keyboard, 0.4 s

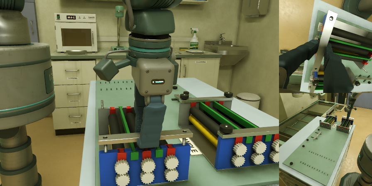R 12 181 359, -2 99 14, -18 -15 97, 19. Base. Camera 296, 0 28 96, 100 -1 0

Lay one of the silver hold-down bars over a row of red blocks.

> f8 x19
